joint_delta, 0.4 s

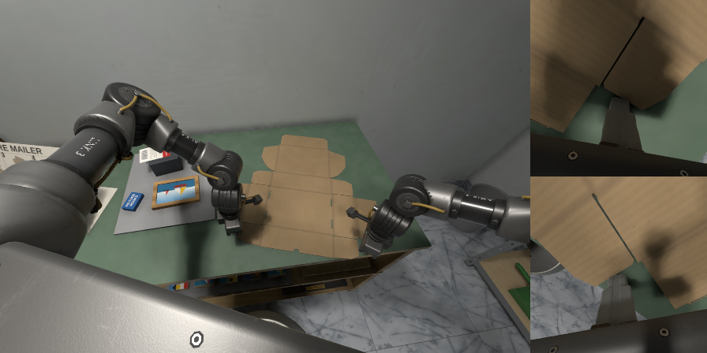R joints 70 30 -104 98 -68 -20 80, 451 -219 812, 0 0 -100, 97 -25 0, 0. L joints 80 24 -126 108 -54 -20 106, 408 201 812, 0 1 -100, -90 -44 0, 0. Torso joints 825. Base. Head 15 52. Camera 122 19 1514, 60 16 -79, 26 -97 0

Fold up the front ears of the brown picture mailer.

R507497505514490503517501 L508498507511494503512500
